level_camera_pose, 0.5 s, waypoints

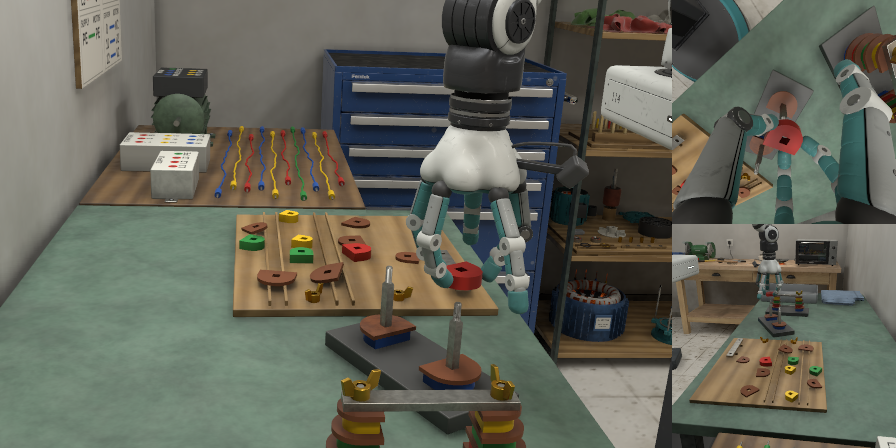R 145 296 788, -1 100 -2, -100 -1 -10, 38, tips 0 -25 146, 89 -29 145, 17 24 146, -15 22 146, -99 -33 140. Base. Camera 451, 1 31 95, 100 -4 0
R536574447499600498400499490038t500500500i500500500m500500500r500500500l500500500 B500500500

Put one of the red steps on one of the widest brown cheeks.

R536585447499600498400499490023t501509496i501500500m492492496r507494496l499500500
